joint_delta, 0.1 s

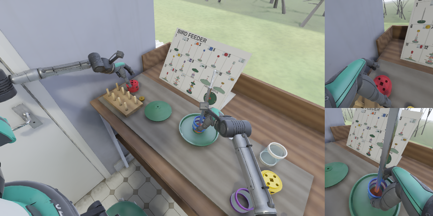R joints 63 30 -67 80 68 -48 37, 586 -8 1013, -12 46 -88, 97 26 0, 51, tips 15 14 124, 24 80 126, 6 80 125, -10 43 56, -22 42 51. L joints 47 75 -53 94 51 -47 83, 570 434 1027, 33 -33 -88, -71 -70 0, 95, tips 15 8 124, 23 -102 125, 6 -102 125, -10 -40 66, -21 -39 59. Torso joints 365. Base. Camera 200 -159 1538, 48 47 -74, 69 -73 -1

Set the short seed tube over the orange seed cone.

R498500496502487501512485t501522496i499489499m500489498r500500500l501499500 Lt500500500i501500500m500500500r500500500l500500500 B500500500
